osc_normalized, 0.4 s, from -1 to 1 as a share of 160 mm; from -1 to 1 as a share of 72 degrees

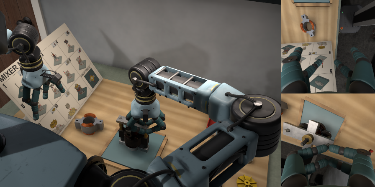R 435 -131 146, 0 0 -100, 34 -94 0, 1, tips 19 -9 109, 19 9 109, -19 8 109, -19 -7 109. L 392 194 211, 0 -1 -100, -100 6 0, 112, tips 19 64 132, 19 -71 129, -19 -24 131, -19 24 131. Base. Camera -116 -324 780, 72 27 -64, 34 -94 -1

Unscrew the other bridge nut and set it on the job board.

[0.018, -0.028, -0.002, 0.000, 0.000, 0.243, 1.00, 0.000, 0.026, -0.012, 0.000, -0.038, -0.012, 0.000, -0.001, -0.013, 0.000, 0.002, -0.013, 0.000, 0.000, 0.000, 0.000, 0.000, 0.000, -1.00, 0.000, 0.000, 0.000, 0.000, 0.000, 0.000, 0.000, 0.000, 0.000, 0.000, 0.000, 0.000, 0.000, 0.000, 0.000]
